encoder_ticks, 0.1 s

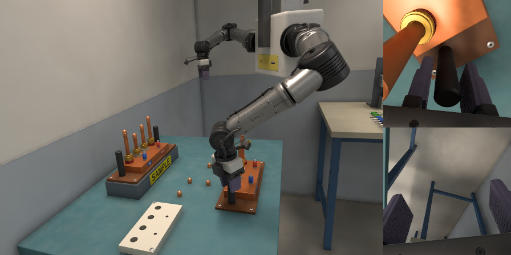R joints 5 102 -12 138 -87 76 -135, 308 -399 323, 0 0 -100, 0 -100 0, 94. L joints 73 66 -108 87 90 -63 41, 443 473 80, -14 -5 -99, -34 94 0, 34. Torso joints 500. Base. Camera 675 1198 519, -16 -94 -30, -98 19 -8
2102,3214,1906,3614,1057,2910,516,94,2874,2797,822,3037,3077,1337,2512,34,500,0,0,2048

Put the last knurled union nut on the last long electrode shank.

2101,3213,1907,3614,1056,2911,517,94,2900,2819,834,3069,3076,1301,2520,34,500,0,0,2048
